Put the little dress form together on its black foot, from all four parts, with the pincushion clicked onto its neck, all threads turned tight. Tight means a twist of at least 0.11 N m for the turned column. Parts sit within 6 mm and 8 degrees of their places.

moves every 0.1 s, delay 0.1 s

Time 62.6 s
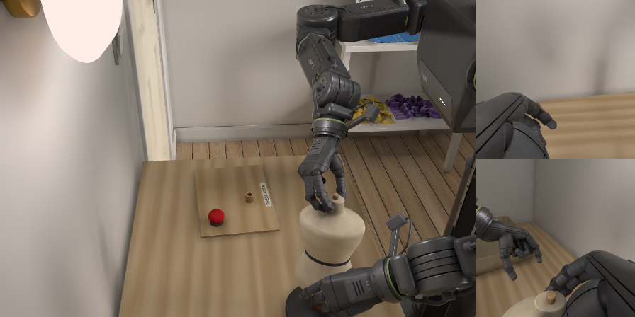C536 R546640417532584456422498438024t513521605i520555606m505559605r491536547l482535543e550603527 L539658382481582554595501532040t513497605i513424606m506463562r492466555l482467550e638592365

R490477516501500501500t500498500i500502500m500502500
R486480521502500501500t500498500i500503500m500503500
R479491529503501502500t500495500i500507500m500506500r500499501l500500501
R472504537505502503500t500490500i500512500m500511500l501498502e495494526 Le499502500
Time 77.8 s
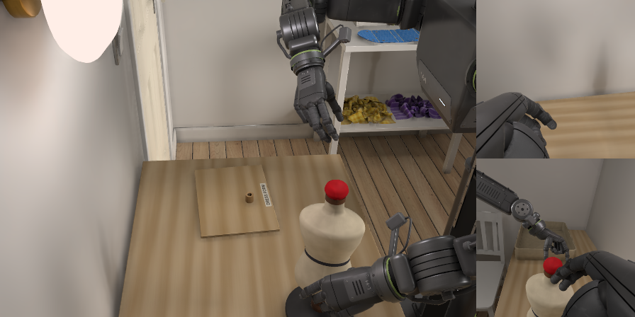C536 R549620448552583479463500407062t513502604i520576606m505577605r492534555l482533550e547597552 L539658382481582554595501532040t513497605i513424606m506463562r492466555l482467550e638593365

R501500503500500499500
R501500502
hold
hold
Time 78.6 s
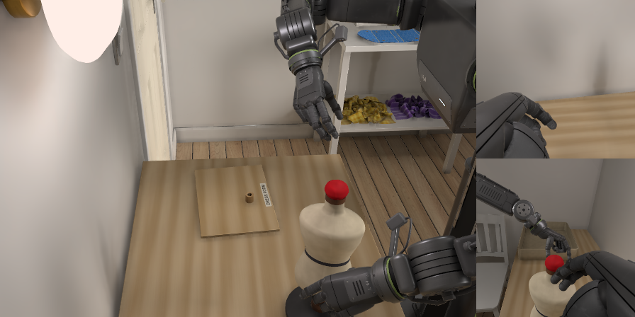C536 R549620448554582479463500407062t513502604i520576606m505577605r492534555l482533550e548597552 L539658382481582554595501532040t513497605i513424606m506463562r492466555l482467550e638592365

hold
hold
hold
hold
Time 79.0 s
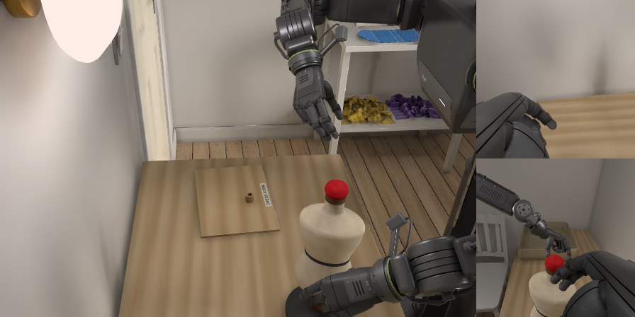C536 R549620448554582479463500407062t513502604i520576606m505577605r492534555l482533550e548597552 L539658382481582554595501532040t513497605i513424606m506463562r492466555l482467550e638592365

done
